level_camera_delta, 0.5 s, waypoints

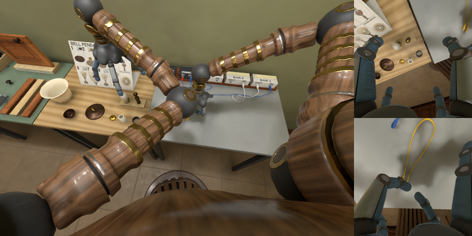R 98 717 443, -1 100 -1, 62 0 -79, 19, tips 0 -20 163, 144 0 159, 0 19 163, -144 0 159. L -277 512 514, 0 100 0, 98 0 18, 195, tips 0 110 179, 110 0 179, 0 -110 179, -110 0 179. Base. Camera 799, 0 88 47, 100 0 0

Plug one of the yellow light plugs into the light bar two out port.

R441526472501465500501t500500500i502500498m500500500r499501499 L500500500 B500500500
